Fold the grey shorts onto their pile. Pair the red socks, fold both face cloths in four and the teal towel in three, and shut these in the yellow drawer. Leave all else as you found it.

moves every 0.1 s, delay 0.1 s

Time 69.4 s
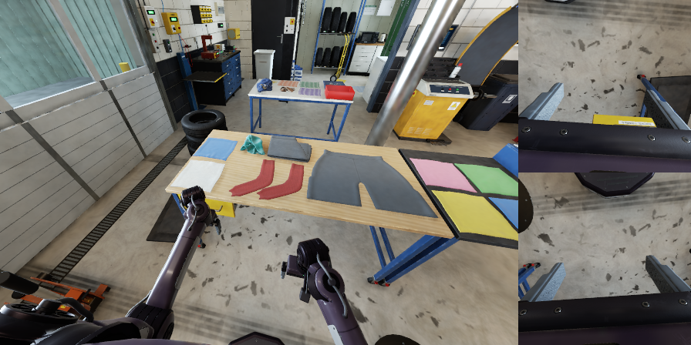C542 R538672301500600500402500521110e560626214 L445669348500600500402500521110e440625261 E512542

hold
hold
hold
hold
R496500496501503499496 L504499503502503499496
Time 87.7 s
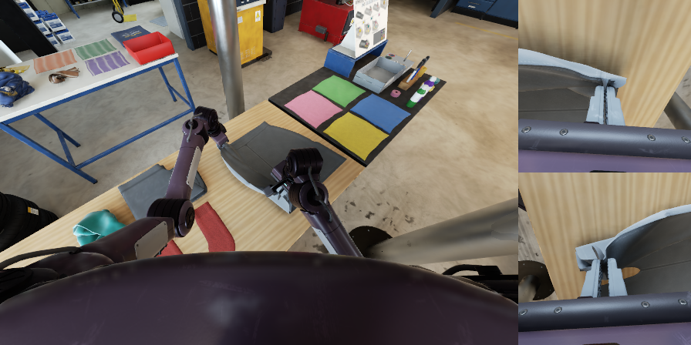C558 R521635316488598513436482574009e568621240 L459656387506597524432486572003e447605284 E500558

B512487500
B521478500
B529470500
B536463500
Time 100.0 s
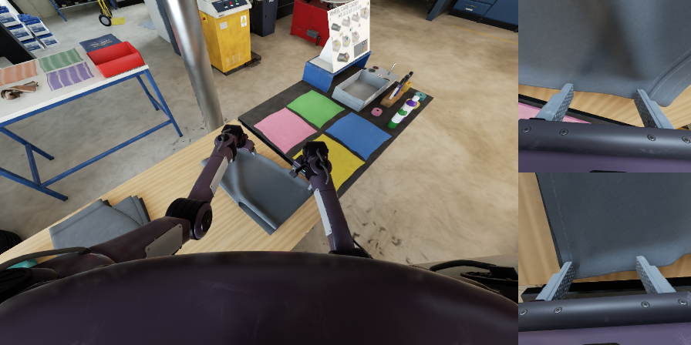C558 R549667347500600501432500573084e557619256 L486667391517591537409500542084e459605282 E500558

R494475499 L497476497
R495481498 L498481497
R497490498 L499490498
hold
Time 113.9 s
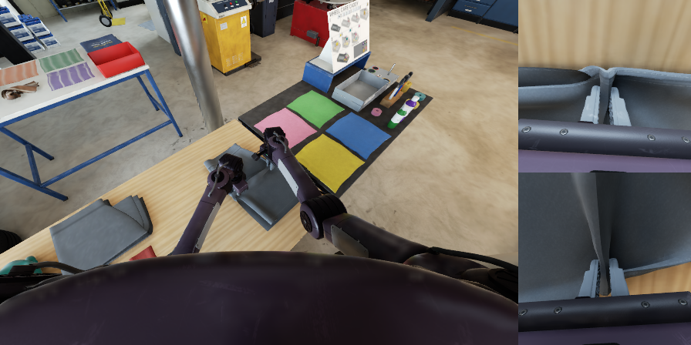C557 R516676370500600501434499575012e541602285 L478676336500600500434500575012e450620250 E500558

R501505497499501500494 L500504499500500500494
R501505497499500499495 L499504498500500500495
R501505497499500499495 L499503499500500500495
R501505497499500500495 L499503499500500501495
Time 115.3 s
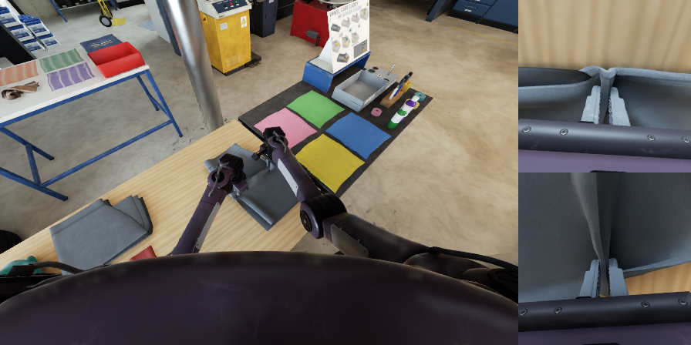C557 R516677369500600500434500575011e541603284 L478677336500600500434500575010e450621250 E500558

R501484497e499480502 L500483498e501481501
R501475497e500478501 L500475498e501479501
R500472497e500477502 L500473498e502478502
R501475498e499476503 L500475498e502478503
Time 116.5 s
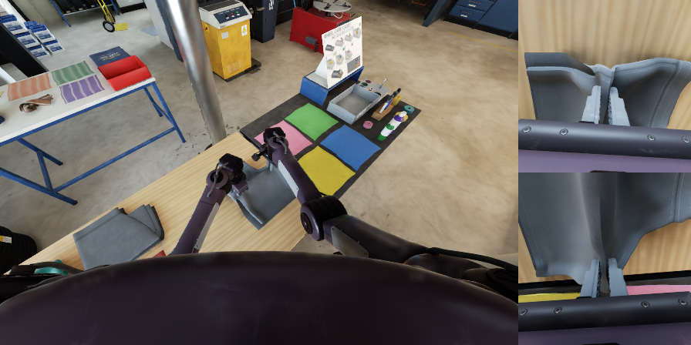C558 R516677369500600500434500575010e541603283 L478677335500600500434500575010e449621249 E500558

hold
hold
hold
L500498499
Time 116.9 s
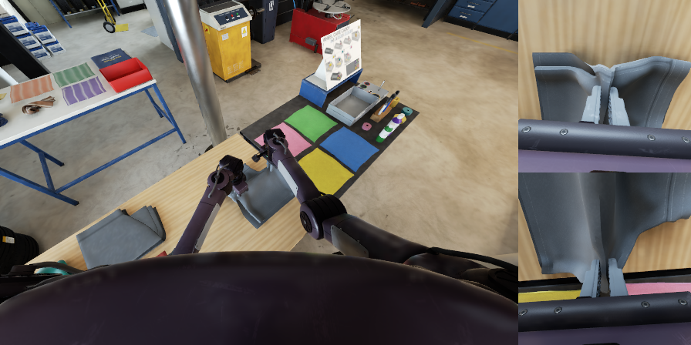C558 R516678369500600500434500575010e541603283 L478678335500600500434500575010e449621249 E500558

hold
hold
Re504497504
hold
Re507497506
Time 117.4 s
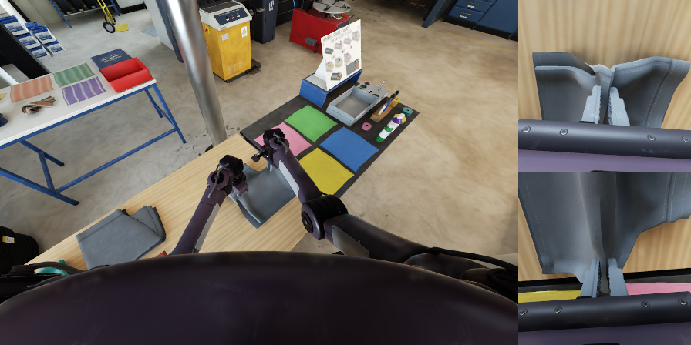C558 R516678368500600500434500575010e542603283 L478678335500600500434500575010e449621249 E500558

Re509496508
Re508495509
Re506494510
R501493498501501501500 L500493499501501500500
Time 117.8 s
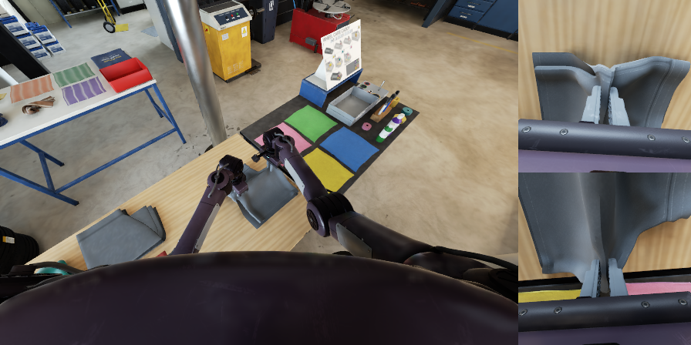C558 R516678368500600500434500575010e546602285 L478677335500600500434500575010e449621249 E500558

R501483498502503502500 L499484500502503501500
R502473496504504503500 L498474501504504503500
R503464495506505504500 L497465502506506505500
R504461494507507505500 L496462504507507505500
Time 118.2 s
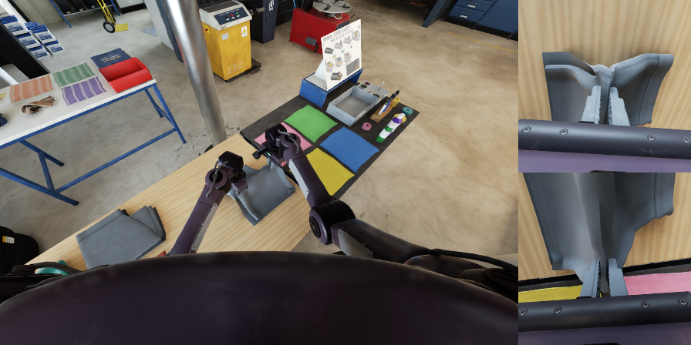C558 R517665367495600508440491579010e547608278 L477665337495600508440490580010e446621248 E500558

R503462495507507505500 L496463505507507505500
R504466496507507505500 L496465506507506505500e485497511
R504468496507507505500 L496468506506506505500e483497512
R504472495507507504500 L496472506506507505500
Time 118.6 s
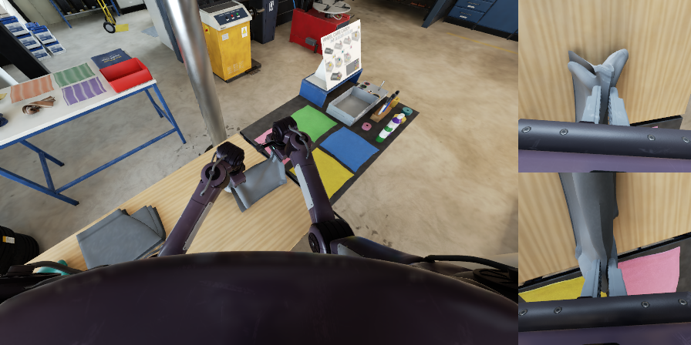C557 R518652366489598519449478583009e546613269 L475652339490598518448479583010e439620252 E500558

R504475495507508504500 L496476506507508505500
R504478495507509503500 L497478507508509503500
R504479495507510502500 L497479508507510502500
R503480495507511502500 L497480509507511502500
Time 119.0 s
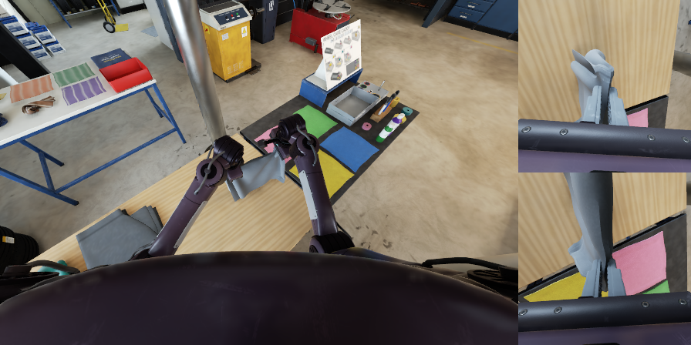C558 R520642364488594531461467586007e548616263 L474642343488595530461468586009e435619254 E500558

R503481494507511502500 L497481510507511502500
R503482493507511502500 L497482510507511502500
R502482493507511502500 L498483511508511502500
R502484493507511502500 L497484512508511502500
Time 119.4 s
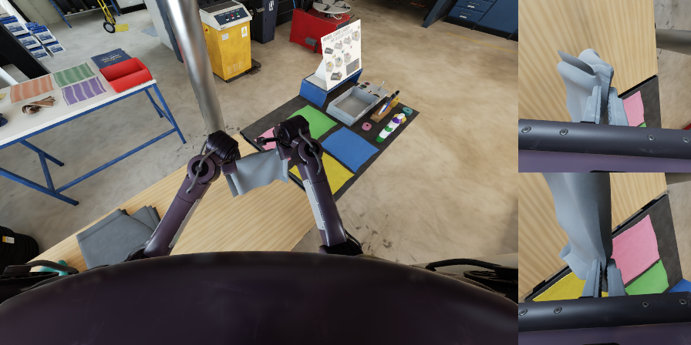C557 R521633362492590544480455587007e555618259 L472633349492590544480456587008e433619254 E500558

R502486493507510502500 L497486513507511502500
R501488492507510502500 L498488513507511502500
R501490492507511502500 L498490513507510502500
R501493493507510501500 L498493512507509502500
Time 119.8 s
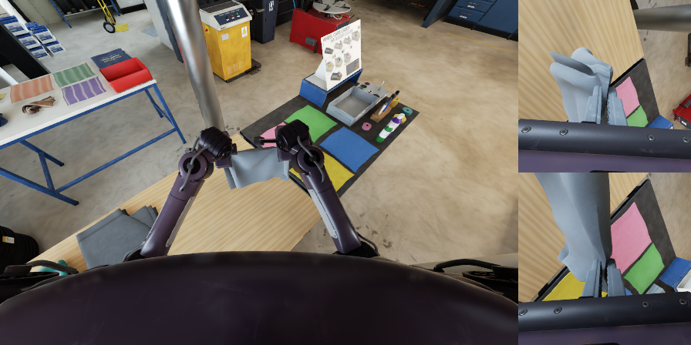C557 R521629359497585553493447585007e566618258 L471629355497585552493447585007e432619254 E500558

R501496494505507501500 L498495509505507501500
R501498496503504501500 L498497505503504500500
hold
R500499498
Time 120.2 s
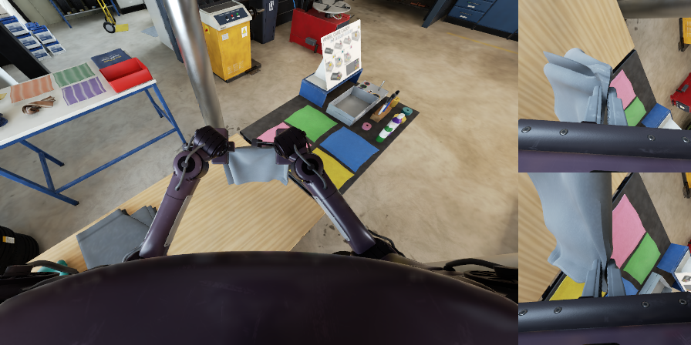C557 R522628358500582557500443582007e573616259 L471628358500582557500443582007e432619253 E500558

hold
hold
hold
hold
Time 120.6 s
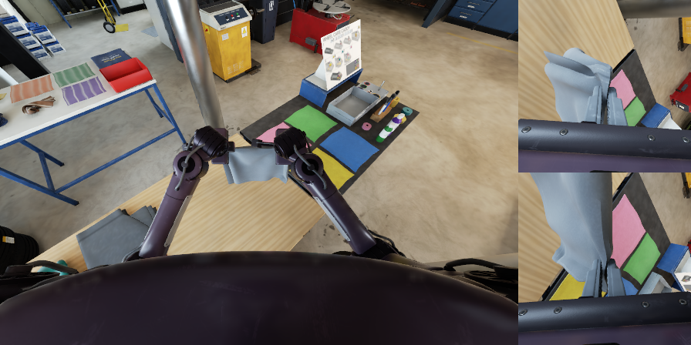C557 R521628358500582557500443582007e573616259 L471628358500582557499443582007e432619253 E500558

L500499498
hold
hold
hold
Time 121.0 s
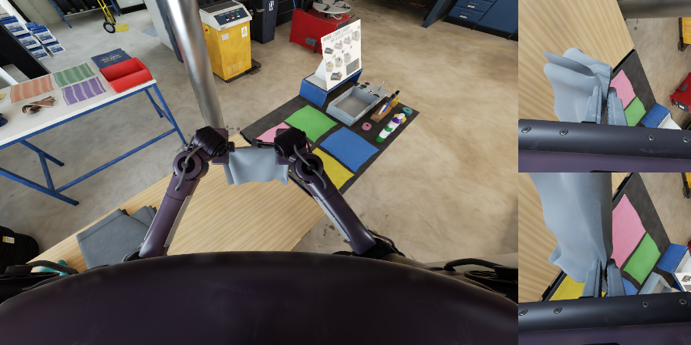C557 R521628358500582557500443582007e573616259 L471628358500582557499443582007e432619253 E500558

hold
hold
hold
hold
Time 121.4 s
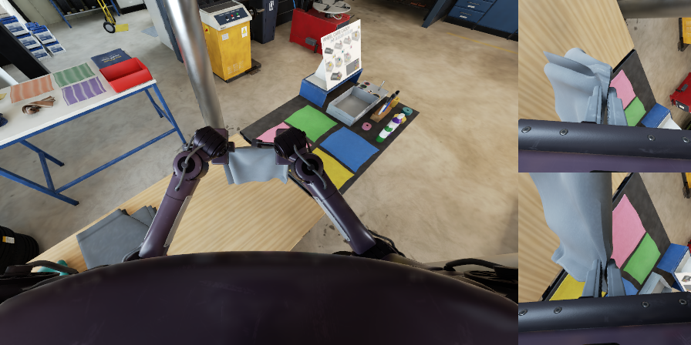C557 R521628358500582557500443582007e573616259 L471628358500582557499443582007e432619253 E500558

hold
hold
hold
hold
hold
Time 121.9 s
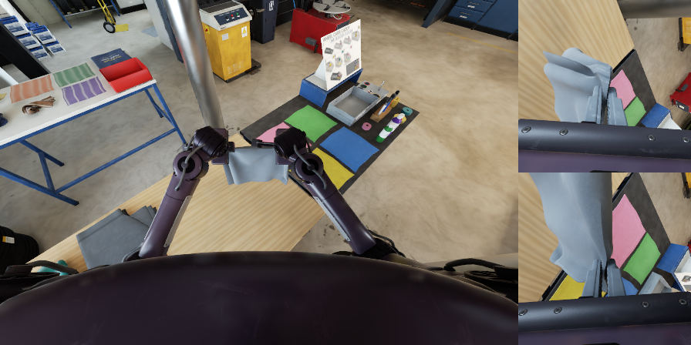C557 R521628358500582557500443582007e573616259 L471628358500582557499443582007e432619253 E500558

hold
hold
hold
hold
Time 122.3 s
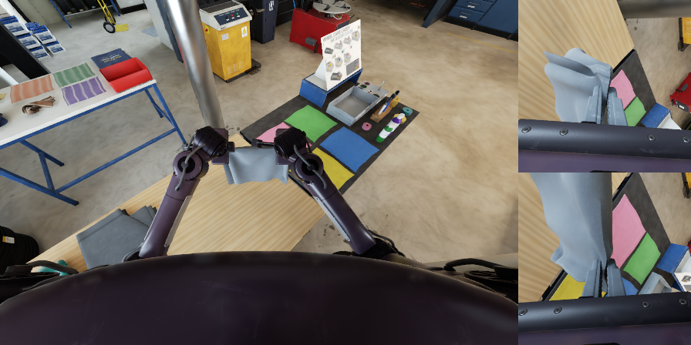C557 R521628358500582557500443582007e573616259 L471628358500582557499443582007e432619253 E500558

hold
hold
hold
hold
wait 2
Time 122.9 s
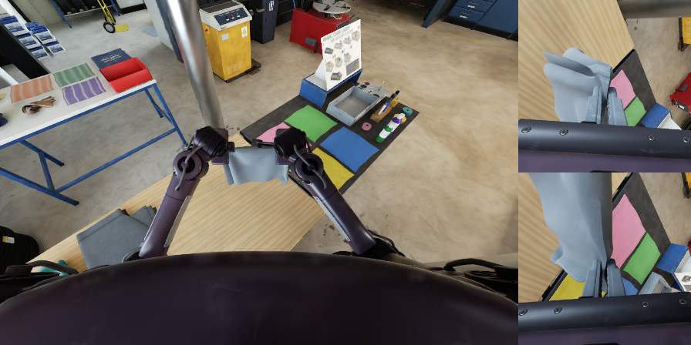C557 R521628358500582557500443582007e573616259 L471628358500582557499443582007e432619253 E500558

hold
hold
hold
hold
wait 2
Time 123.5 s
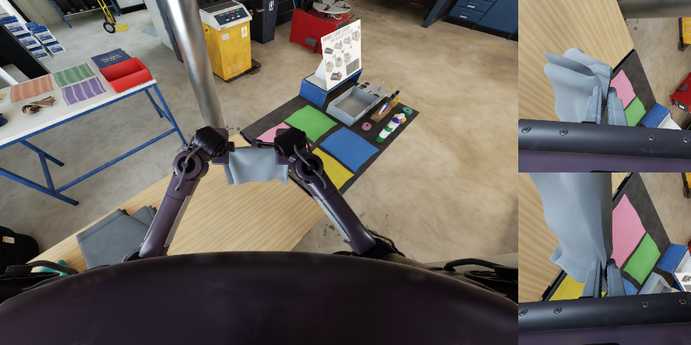C557 R521628358500582557500443582007e573616259 L471628358500582557499443582007e432619253 E500558

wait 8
B499504506
B496511517
B493519529
B491526540
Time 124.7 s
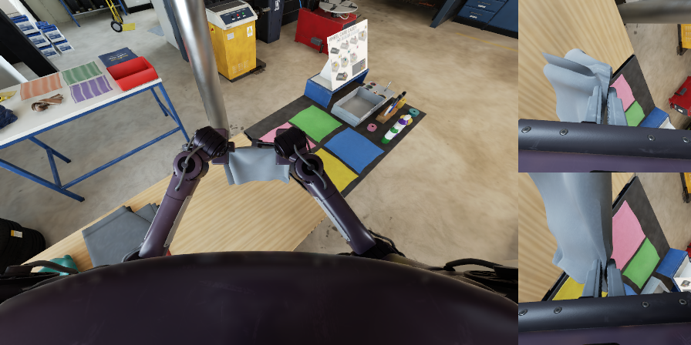C558 R520629357499582557500443582007e571616259 L470628357499582557500443582007e430619252 E500558

B489533551
B486538559
B484542565
B483545570
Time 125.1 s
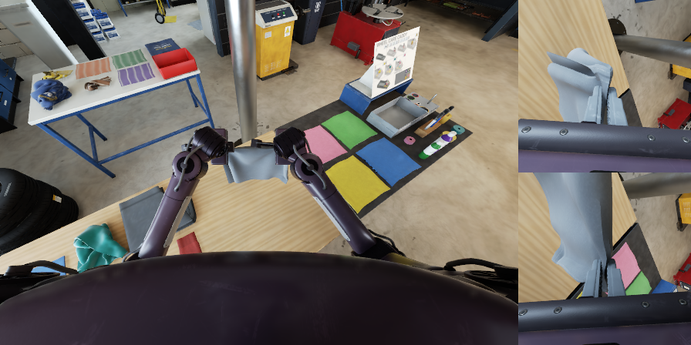C558 R521628357500582557500443582007e573616258 L470628357500582557499443582007e432619252 E500558

B482547574
B481548576
B481547574
B482545571
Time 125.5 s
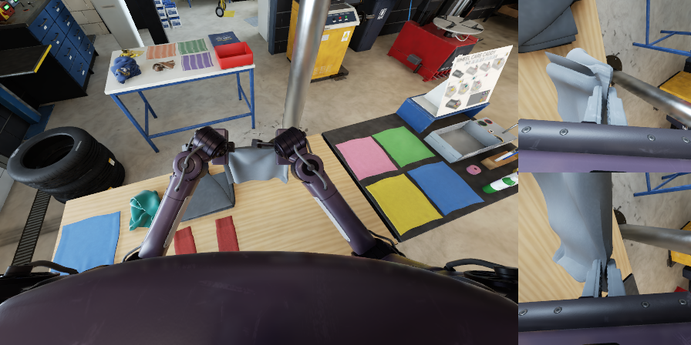C558 R522628357500582557500443582007e578616257 L471628357500582557500443582007e437619255 E500558

B484542567
B486538561
B488533552
B490527543
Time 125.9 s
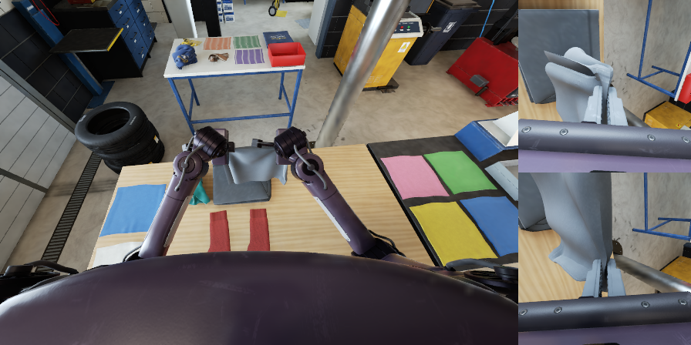C557 R522628358500582557500443582007e575616259 L471628358500582557500443582007e434619253 E500558

B493521532
B496513520
B498505508
hold
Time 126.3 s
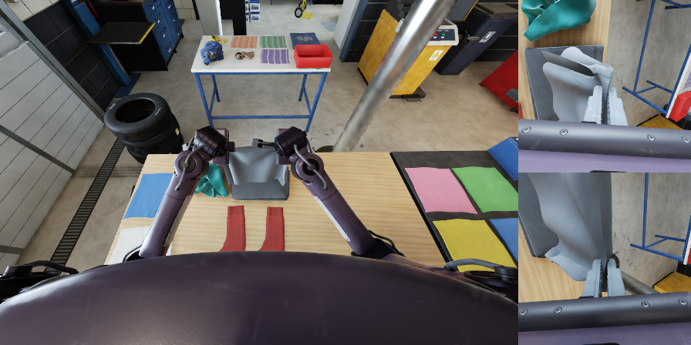C557 R523628358500582557500443582007e575617259 L472628358500582557500443582007e434619254 E500558

hold
hold
hold
hold
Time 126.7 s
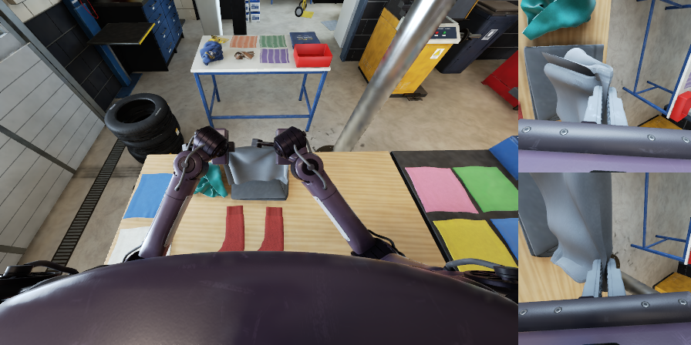C558 R521628358500582557500443582007e573616259 L470628358500582557500443582007e432619253 E500558

hold
hold
hold
hold
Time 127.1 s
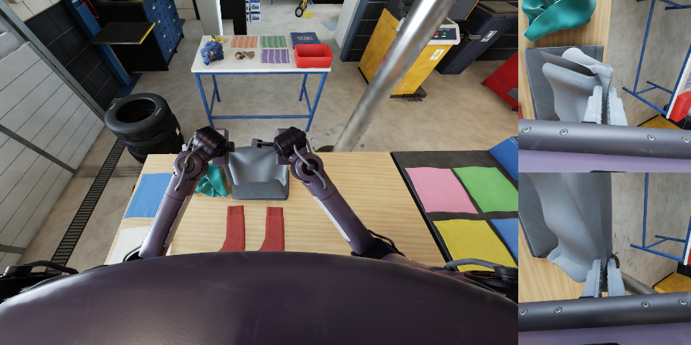C557 R521628358500582557500443582007e573616259 L471628358500582557500443582007e432619253 E500558

L501499499
hold
hold
hold
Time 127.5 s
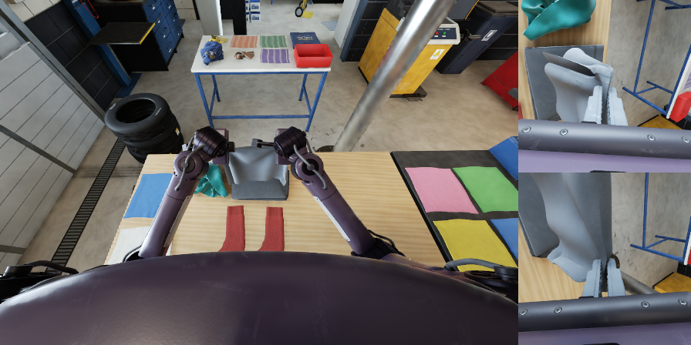C557 R521628358500582557500443582007e573616259 L471628358500582557500443582007e432619253 E500558

hold
hold
hold
hold
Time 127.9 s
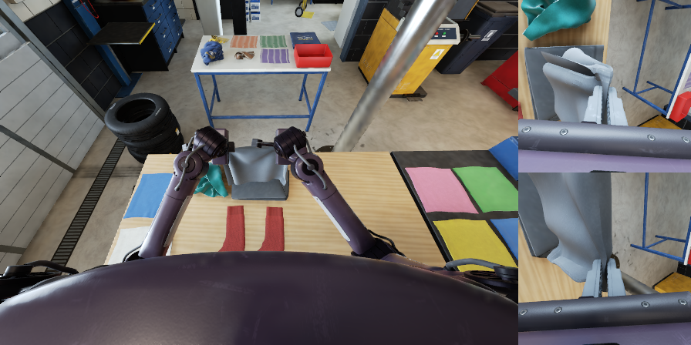C557 R521628358500582557500443582007e573616259 L471628358500582557500443582007e432619253 E500558

hold
hold
hold
hold
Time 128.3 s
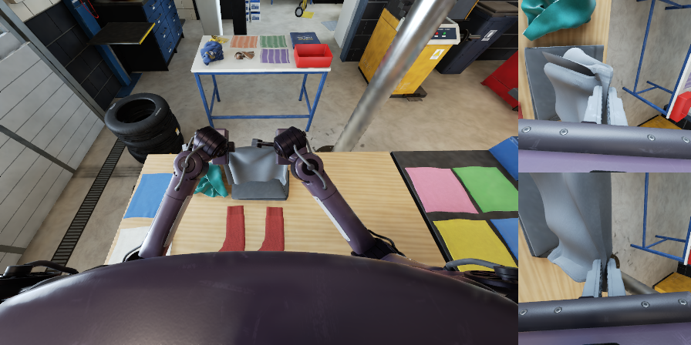C557 R521628358500582557500443582007e573616259 L471628358500582557500443582007e432619253 E500558

hold
hold
hold
hold
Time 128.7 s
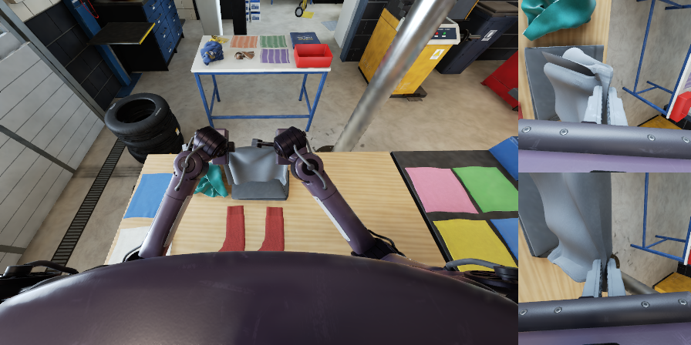C557 R521628358500582557500443582007e573616259 L471628358500582557500443582007e432619253 E500558

hold
hold
hold
hold
hold
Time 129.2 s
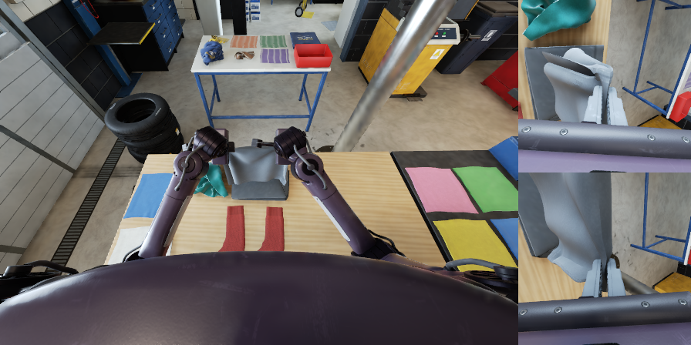C557 R521628358500582557500443582007e573616259 L471628358500582557500443582007e432619253 E500558

hold
hold
hold
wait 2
R501499505501500500500 L501499505501500500500
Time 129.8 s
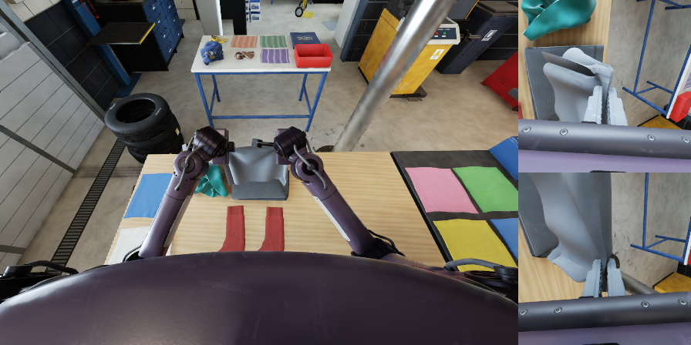C557 R521628358500582557500443582007e573616259 L471628358500582557500443582007e432619253 E500558

R503499513 L502499513502500500500
R504499522502500500500 L503499521503500500500
R504499527504500500500 L504499527503500500500
R505499529504500500500 L504499529503500500500
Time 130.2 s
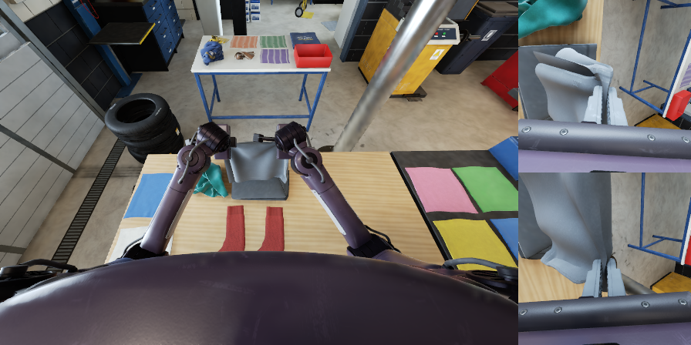C557 R523628367500580560500440580007e571616263 L472628367500580559500441580007e432617260 E500558

R505499528504500500500 L505499528504500500500
R504500527504500500500 L504500527505500500500
R503499526504500500500 L503500526504500500500
R502499526504500500500 L502500526504500500500
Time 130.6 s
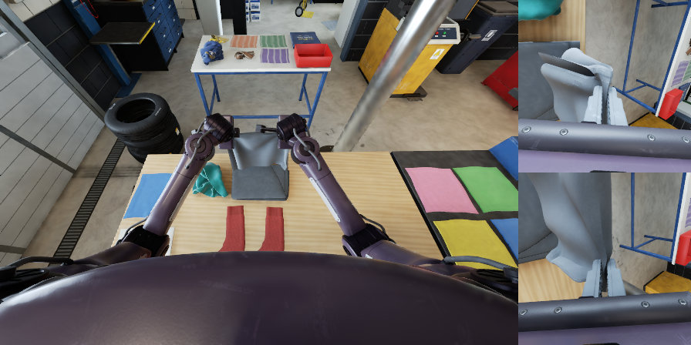C558 R525629381500577564500436577007e568613269 L474629381500577564500436577007e431613269 E500558

R502501526504500500500 L502500526504500500500
R501502527504500500500 L501502527504499500500
R500503527504500500500e495489519 L501504527504500500500
R500507528503499500500e495488519 L499507528504500500500
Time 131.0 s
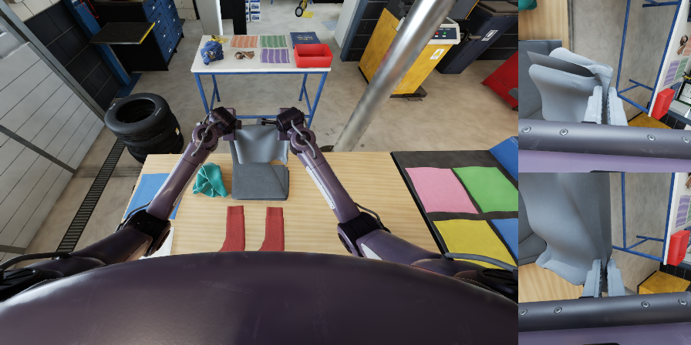C558 R525631394500573568500432573007e566610276 L474631394499573568500432573007e432608277 E500558

R500511528503499500500 L500511528504500499500
R500514524504500500500 L500514524504500500500
R500516518504500500500 L500516519504500500500
R500520510504500500500 L500520511504500500500
